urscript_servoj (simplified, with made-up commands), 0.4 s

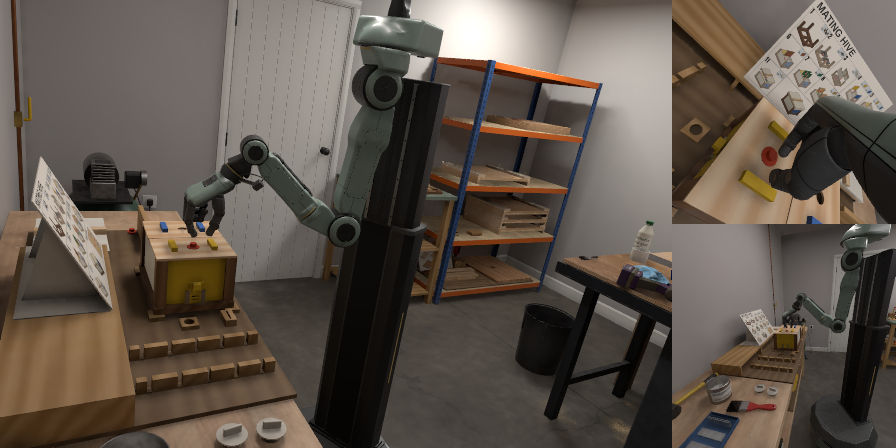R joints 38 0 133 -2 -96 -14, 422 -266 225, -11 -14 -98, 88 -47 -3, 10, tips 19 36 148, 21 77 150, 8 53 89, -13 48 80. Torso joints 826. Base. Camera 1266 690 679, -81 -51 -29, -57 81 15
servoj([0.6568, 0.0026, 2.3160, -0.0432, -1.6830, -0.2460])
rq_move(234)
set_thumb([0.019, 0.036, 0.148])
set_index([0.021, 0.077, 0.150])
set_middle([0.008, 0.053, 0.089])
set_ring([-0.013, 0.048, 0.080])
set_torso([0.826])
set_base([0.000, 0.000, 0.0000])

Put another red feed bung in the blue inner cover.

servoj([0.6379, 0.0395, 2.3350, -0.0192, -1.7426, -0.2576])
rq_move(233)
set_index([0.020, 0.077, 0.150])
set_base([0.000, 0.000, 0.0005])
